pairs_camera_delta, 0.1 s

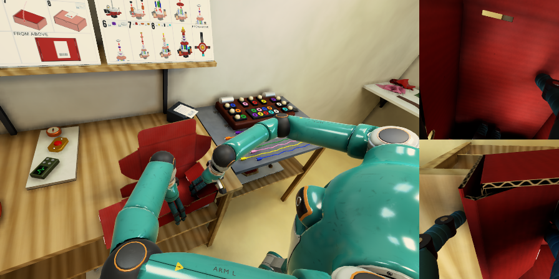R -12 188 804, -24 58 78, -86 24 -45, 84, tips 0 -37 149, 12 66 146, -12 62 147. L -142 243 719, -4 75 66, -64 -52 56, 111, tips 0 65 145, 12 -63 146, -12 -63 146. Base. Camera 701, 15 -73 -66

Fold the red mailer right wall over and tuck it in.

R: position x=+0 y=+0 z=+2 rotation rx=+0.0 ry=+0.0 rz=-0.2 grip=-30 thumb thumb_x=+0 thumb_y=+22 thumb_z=-3 index index_x=+0 index_y=-12 index_z=+3 middle middle_x=+0 middle_y=-9 middle_z=+2 | L: position x=-2 y=+10 z=+6 rotation rx=-2.1 ry=+0.9 rz=-1.5 grip=+2 thumb thumb_x=+0 thumb_y=+2 thumb_z=+0 index index_x=+0 index_y=+1 index_z=+0 middle middle_x=+0 middle_y=+1 middle_z=+0 | base forward=+0 left=+0 turn_left=+0.0
